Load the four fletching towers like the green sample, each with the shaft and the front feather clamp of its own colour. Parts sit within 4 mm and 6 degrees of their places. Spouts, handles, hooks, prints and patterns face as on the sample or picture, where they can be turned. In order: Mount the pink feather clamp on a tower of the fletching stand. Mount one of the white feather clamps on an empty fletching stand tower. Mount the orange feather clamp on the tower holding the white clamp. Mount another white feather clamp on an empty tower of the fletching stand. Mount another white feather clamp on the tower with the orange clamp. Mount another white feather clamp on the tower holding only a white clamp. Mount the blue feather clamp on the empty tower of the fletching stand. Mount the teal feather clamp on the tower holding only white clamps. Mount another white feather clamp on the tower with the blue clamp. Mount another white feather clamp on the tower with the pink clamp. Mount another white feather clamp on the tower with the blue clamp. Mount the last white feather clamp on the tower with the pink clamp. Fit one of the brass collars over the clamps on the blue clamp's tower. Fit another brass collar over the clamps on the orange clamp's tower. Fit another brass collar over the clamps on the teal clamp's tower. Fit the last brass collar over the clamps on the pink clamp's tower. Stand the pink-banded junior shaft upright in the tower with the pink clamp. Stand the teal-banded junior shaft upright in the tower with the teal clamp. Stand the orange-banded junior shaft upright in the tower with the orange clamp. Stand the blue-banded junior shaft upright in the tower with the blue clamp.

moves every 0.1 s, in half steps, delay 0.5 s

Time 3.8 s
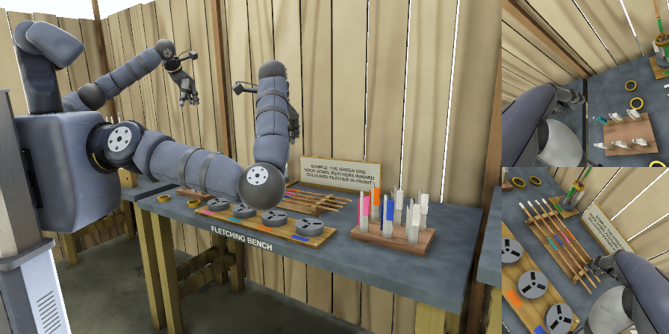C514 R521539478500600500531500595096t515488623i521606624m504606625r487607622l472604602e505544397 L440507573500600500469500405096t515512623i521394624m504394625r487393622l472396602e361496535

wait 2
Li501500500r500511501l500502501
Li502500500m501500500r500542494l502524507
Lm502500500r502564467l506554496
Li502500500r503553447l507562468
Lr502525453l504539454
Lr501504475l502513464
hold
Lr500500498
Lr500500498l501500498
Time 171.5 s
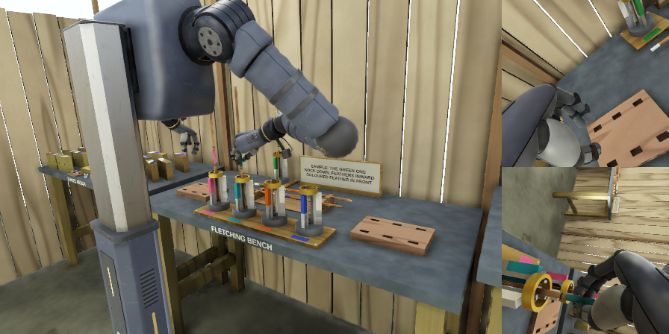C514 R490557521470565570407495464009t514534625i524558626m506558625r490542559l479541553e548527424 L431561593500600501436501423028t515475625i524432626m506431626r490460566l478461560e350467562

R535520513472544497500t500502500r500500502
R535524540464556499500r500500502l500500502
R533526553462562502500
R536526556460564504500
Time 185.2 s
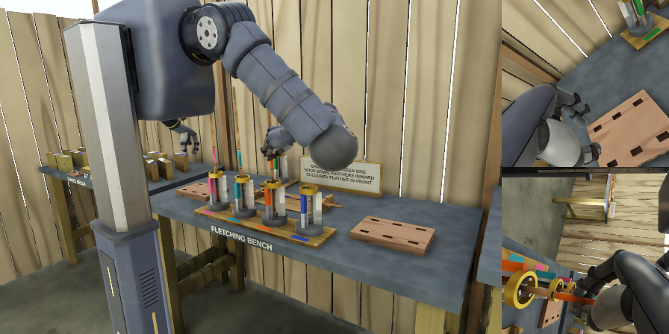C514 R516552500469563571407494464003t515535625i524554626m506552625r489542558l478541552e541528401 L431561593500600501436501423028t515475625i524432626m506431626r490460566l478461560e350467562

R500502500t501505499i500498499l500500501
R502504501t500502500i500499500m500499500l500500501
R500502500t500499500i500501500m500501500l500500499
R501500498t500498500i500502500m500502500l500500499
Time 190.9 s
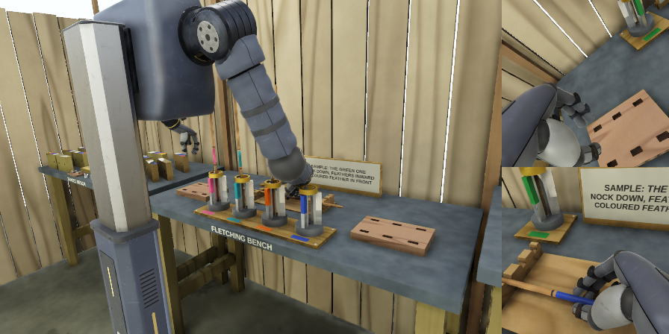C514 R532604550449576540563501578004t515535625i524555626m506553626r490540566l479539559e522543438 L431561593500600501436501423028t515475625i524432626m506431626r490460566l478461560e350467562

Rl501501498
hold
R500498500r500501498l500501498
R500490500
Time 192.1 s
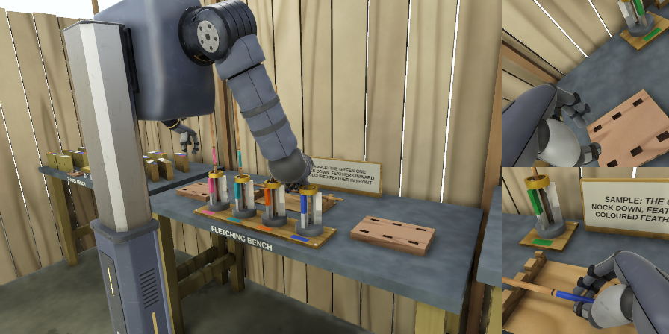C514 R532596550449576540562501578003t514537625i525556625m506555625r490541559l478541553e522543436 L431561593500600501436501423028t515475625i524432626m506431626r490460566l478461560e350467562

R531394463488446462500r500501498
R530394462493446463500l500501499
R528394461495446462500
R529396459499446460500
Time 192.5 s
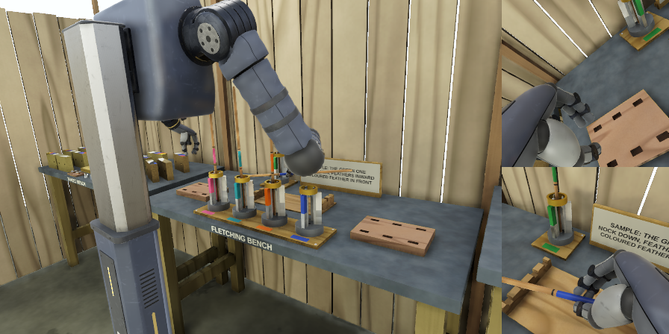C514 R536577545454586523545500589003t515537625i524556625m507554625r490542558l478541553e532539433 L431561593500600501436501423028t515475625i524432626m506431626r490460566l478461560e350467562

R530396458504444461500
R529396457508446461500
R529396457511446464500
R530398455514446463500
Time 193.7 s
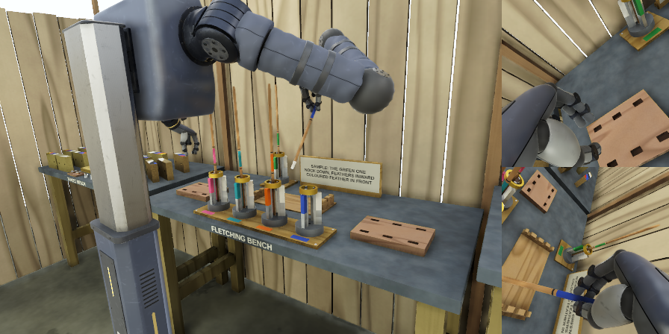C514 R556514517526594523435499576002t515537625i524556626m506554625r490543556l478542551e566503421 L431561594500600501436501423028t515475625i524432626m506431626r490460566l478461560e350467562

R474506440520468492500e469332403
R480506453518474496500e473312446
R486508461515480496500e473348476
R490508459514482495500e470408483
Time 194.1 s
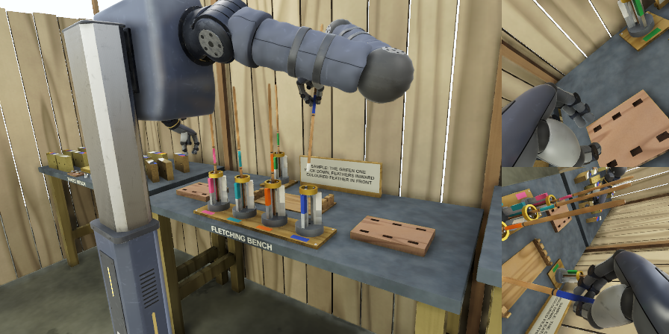C514 R550509499527582551413499549002t515537625i524556626m506554625r490543556l478542551e562495395 L431561593500600501436501423028t515475625i524432626m506431626r490460566l478461560e350467562

R489514460515482496500t501507498i499494498m500499500e472462480
R490520463514484498500r500500501l501499501e478492482
R493520475508488499500e489506487
R497516490e500512497
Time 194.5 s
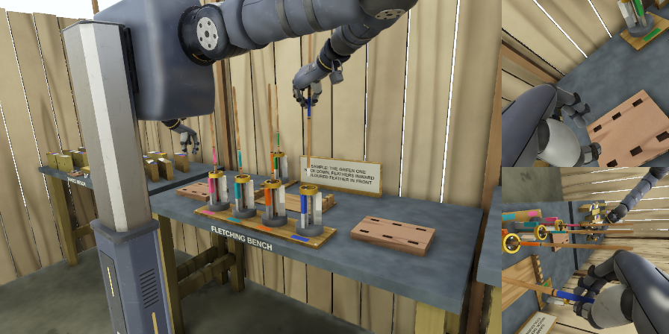C514 R545510487519572567404499528002t515537625i524556626m506554625r490543556l478542551e555464374 L431561593500600501436501423028t515475625i524432626m506431626r490460566l478461560e350467562

Re503510500
hold
hold
hold
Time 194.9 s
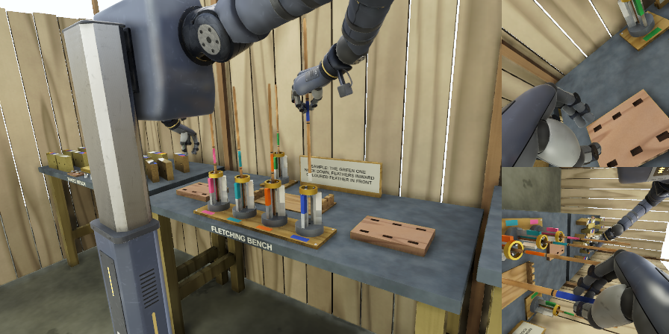C514 R542513480512565575401499517003t514537625i524556626m506554625r490543557l478542552e549451370 L431561593500600501436501423028t515475625i524432626m506431626r490460566l478461560e350467562

hold
hold
R495500504t502507498m500498499r500499501l500500501
R491500506
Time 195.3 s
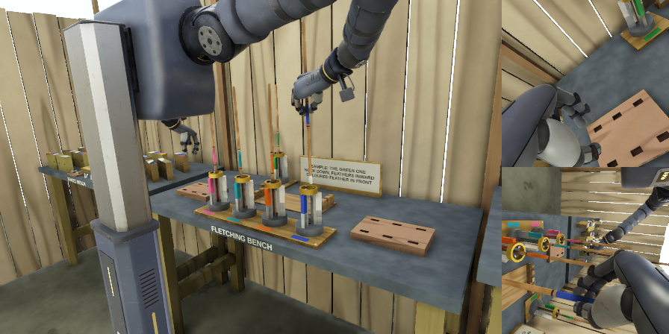C514 R542515479511564576401499516003t514537625i524556625m506554625r490543557l479541552e549453369 L431561594500600501436501423028t515475625i524432626m506431626r490460566l478461560e350467562

R493512503e503518500
R498526499
R501530498502500501500
R503528500
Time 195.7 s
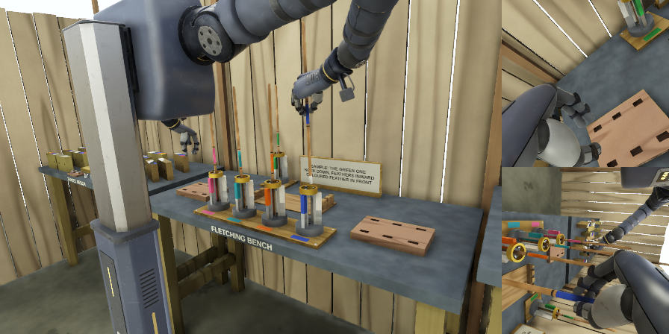C514 R542515479511564576401499516003t514537625i524556625m506554625r490543557l479541552e549453369 L431561593500600501436501423028t515475625i524432626m506431626r490460566l478461560e350467562

R505520504
R507514507
R507510510
R510506510499500502500
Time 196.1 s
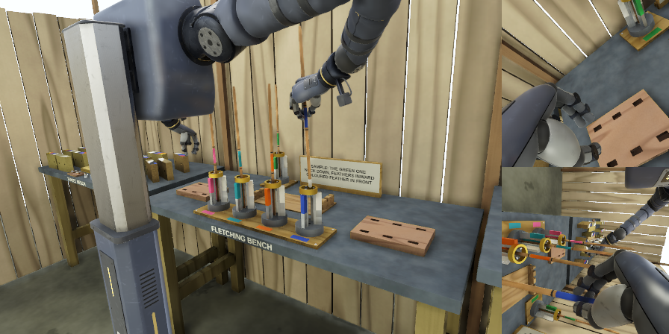C514 R541518480511564576401499515003t515537625i524556625m506554625r490542558l478541553e550456370 L431561593500600501436501423028t515475625i524432626m506431626r490460566l478461560e350467562

R508510506
R503514500
R496512492
R492504487502502501500
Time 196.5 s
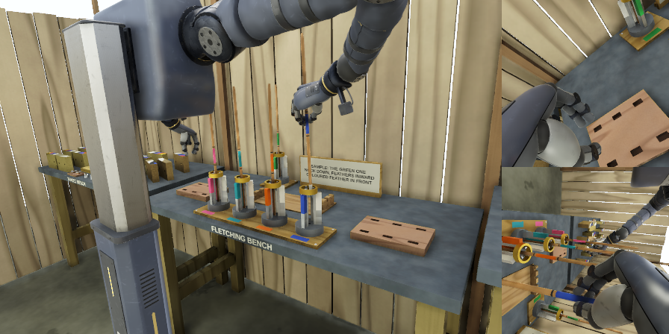C514 R542522481511564576401498516003t515537625i524556625m506554625r490542558l478541553e551459371 L431561593500600501436501423028t515475625i524432626m506431626r490460566l478461560e350467562

R489500485
R489500485
R491502489
R496504492
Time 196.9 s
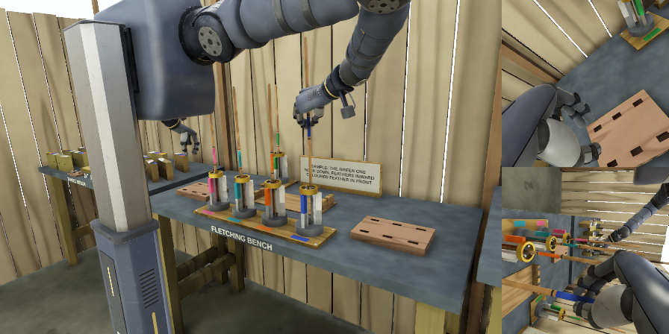C514 R543525482510564576401498516003t515537625i524556625m506554625r490542558l478541553e553462372 L431561593500600501436501423028t515475625i524432626m506431626r490460566l478461560e350467562

R501508498
R505512504
hold
hold
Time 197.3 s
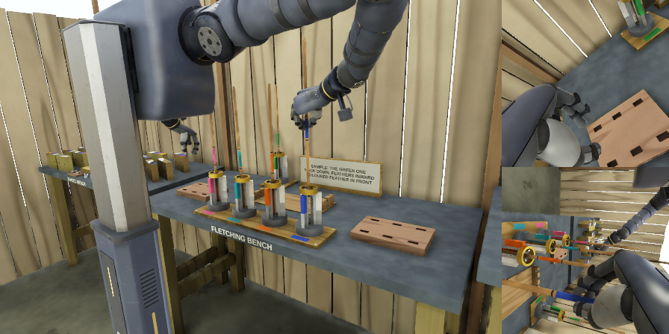C514 R541525479511564576401497516003t515537625i524555625m506554625r490542558l478541553e551459371 L431561593500600501436501423028t515475625i524432626m506431626r490460566l478461560e350467562

R501500498
hold
R500502500
R499514502
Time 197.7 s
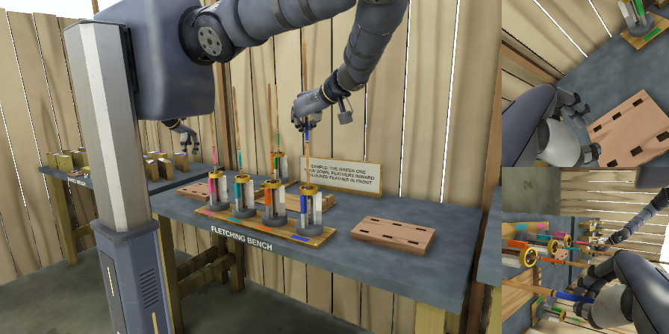C514 R541527479511564576401497516003t515537625i524555625m506554625r490542558l478541553e551459371 L431561593500600501436501423028t515475625i524432626m506431626r490460566l478461560e350467562

R499530504500498503500
R500546503
R501558498
R501560498
R498558499
R500548500500500500500
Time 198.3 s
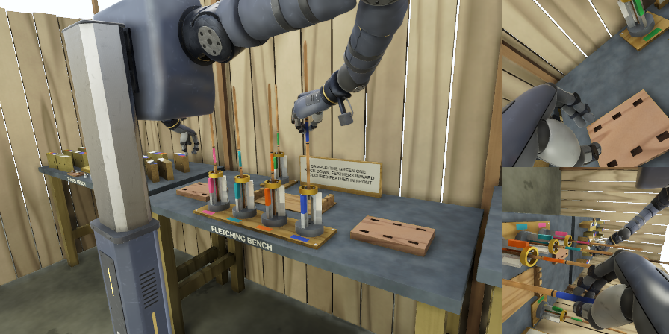C514 R541528479511564576401497516003t515537625i524555625m506554625r490542558l478541553e552460371 L431561593500600501436501423028t515475625i524432626m506431626r490460566l478461560e350467562

R501536498
R500528500
R500522500
R500512500
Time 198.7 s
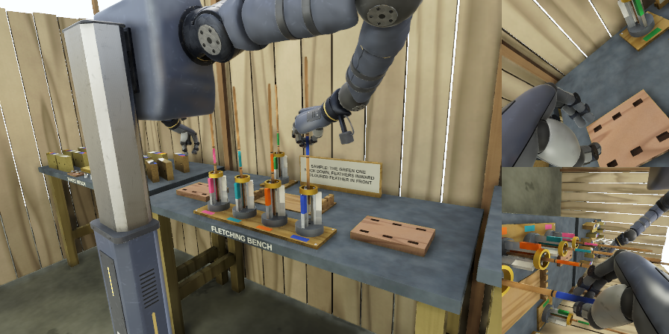C514 R542539479509563577401496515003t515537625i524555625m506554625r490542558l478541553e554468373 L431561593500600501436501423028t515475625i524432626m506431626r490460566l478461560e350467562

hold
hold
hold
R500510500
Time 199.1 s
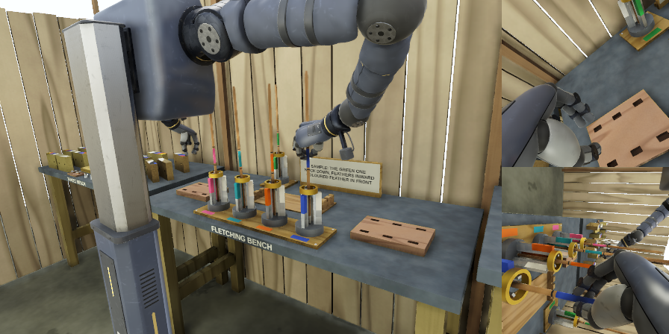C514 R542548479509563577401496515003t515537625i524555625m506554625r490542558l478541553e555473375 L431561593500600501436501423028t515475625i524432626m506431626r490460566l478461560e350467562

R500520500
R500522500
R500518500
R500510500
R500504500
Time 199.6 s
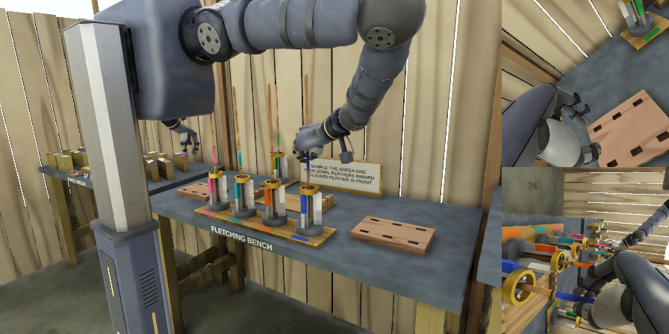C514 R542549479509563577401496515003t515537625i524555625m506554625r490542558l478541553e555474376 L431561593500600501436501423028t515475625i524432626m506431626r490460566l478461560e350467562

hold
hold
R500502500t501504499i499498499m500499499
Rt501500500i500500501m500500501
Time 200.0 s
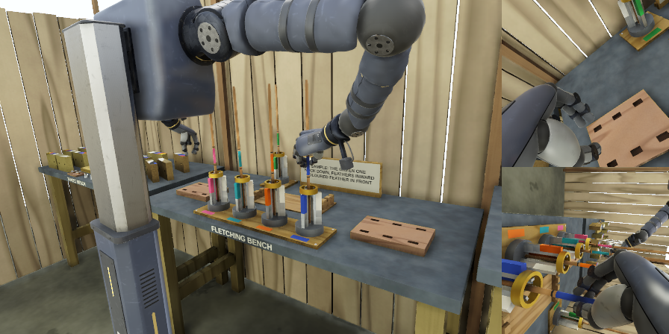C514 R542554479509563577401496515003t515537625i524555625m506554625r490542558l478541553e556477376 L431561593500600501436501423028t515475625i524432626m506431626r490460566l478461560e350467562

Rt500498500i500502500m500502500
R500500497t500499500i500501500m500501500
R499498487499500502500t500499500i500501499m500502499
R498498472495498506500t500501500i500500499m500501500
R496496455491496513500t501492499i500508500m500509500r500500502l500500501
R493494441484494518500t501496499i500504500m500505500
R494488429479494522500t501489499i500511500m500512500r500500503l500500503
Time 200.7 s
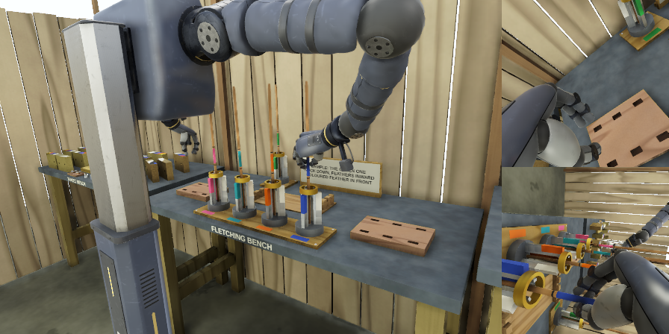C514 R542554479509563577401496515006t514535625i524557626m506555625r490542558l478541553e556478377 L431561593500600501436501423028t515475625i524432626m506431626r490460566l478461560e350467562

R493484424475494524500t500498500i500503500m500504500r500500503l501498505
R495482422475492524500t500491500i500510500m500511500r500500503
R494482427475492521500t500498500i500504500m500503500
R494482436477494518500t500493500i500508500m500507500r500500502l500500502
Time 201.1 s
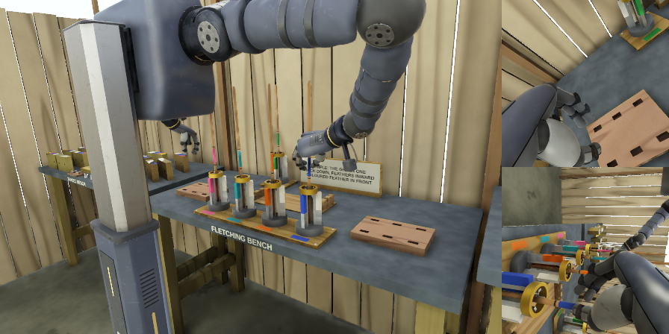C514 R541554472504568574401490514013t515532625i524560625m506560625r490542559l478541553e555474375 L431561593500600501436501423028t515475625i524432626m506431626r490460566l478461560e350467562

R495484452482496514500t500496500l500500501
R497490473490498507500
Rr500499501
hold
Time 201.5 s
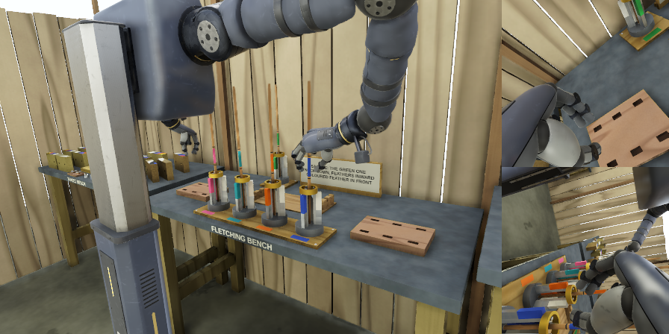C514 R539551455488578561404476512030t515524624i524569625m506569625r490542563l479539558e553464372 L431561593500600501436501423028t515475625i524432626m506431626r490460566l478461560e350467562

hold
R504502508r500499501
R509502514503500502500
R520502527506500502500
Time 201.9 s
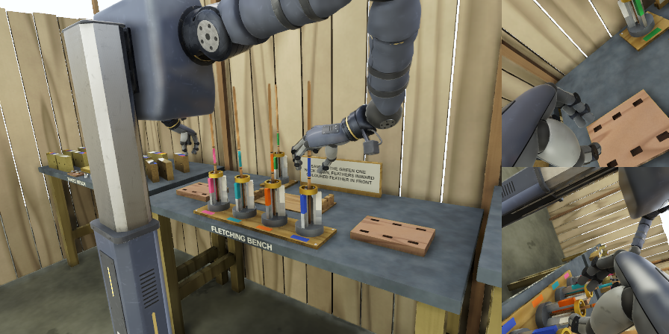C514 R538548446480583552406469513039t515520624i524575625m506574625r490541565l479539559e552458371 L431561593500600501436501423028t515475625i524432626m506431626r490460566l478461560e350467562

R526504539509500501500
R530504547509500504500
R534504549509500504500
R535504550510500503500
R533504551510500503500
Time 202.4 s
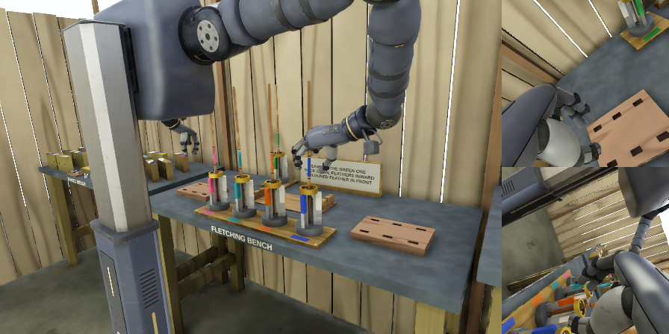C514 R538548448479583552406469512040t515519624i524575625m506574625r490540566l479539559e552460372 L431561593500600501436501423028t515475625i524432626m506431626r490460566l478461560e350467562

R528504547509500504500
R518504543506500502500
R507502535504500501500
R500500527
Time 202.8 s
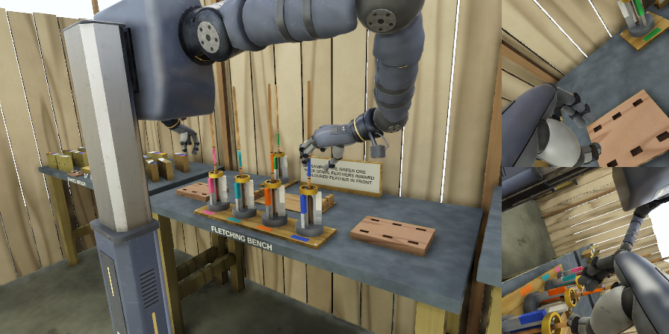C514 R545549457477579557407466510040t515519624i524575625m506574625r490540566l479539559e555470374 L431561593500600501436501423028t515475625i524432626m506431626r490460566l478461560e350467562

R496500516
R495500511
R496500509
R497498510
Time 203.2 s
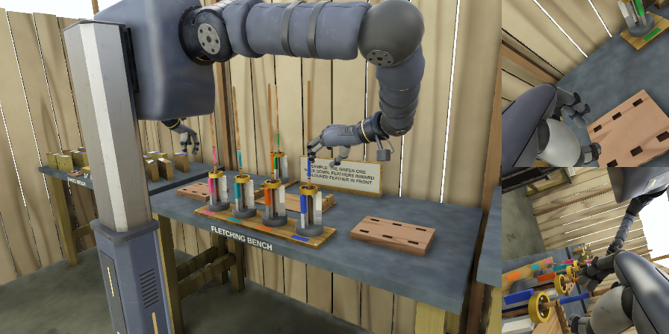C514 R550550467475574562407463507040t515519624i524575625m506574625r490540566l479539559e557481379 L431561593500600501436501423028t515475625i524432626m506431626r490460566l478461560e350467562

R497498508
R497500508
R497500508
R498500506
